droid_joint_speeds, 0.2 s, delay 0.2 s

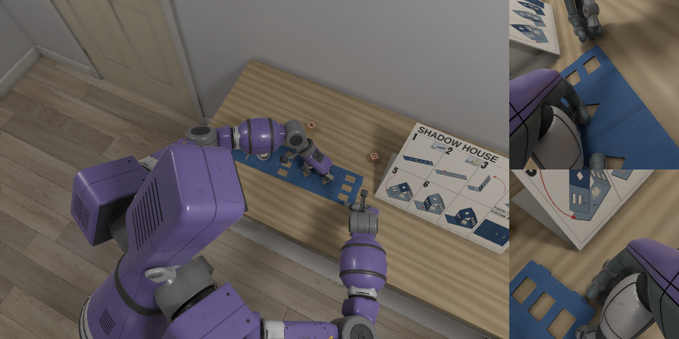R joints 88 44 -75 86 57 -56 105, 616 -148 37, 8 66 -75, 67 -59 -45, 32, tips 15 23 124, 21 70 125, 4 70 125, -12 71 122. L joints 85 18 -63 58 79 -55 -40, 613 18 -4, 0 -1 -100, -40 92 -1, 23, tips 16 -20 107, 16 -73 107, 6 -44 72, -10 -40 63. Torso joints 415. Base. Camera 150 -257 1160, 24 34 -91, 77 -64 -3

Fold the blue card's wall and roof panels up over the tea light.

[0.00, 0.00, 0.00, -0.01, 0.00, 0.00, 0.00, 0.66, 0.000, 0.000, 0.000, 0.000, 0.000, 0.000, 0.000, 0.000, 0.000, 0.000, 0.000, 0.000, -0.12, 0.12, 0.15, 0.17, 0.13, 0.13, -0.14, 0.91, 0.000, 0.000, 0.000, 0.000, 0.000, 0.000, 0.000, 0.000, -0.008, 0.000, 0.000, -0.008, 0.000, 0.000, 0.000, 0.00]
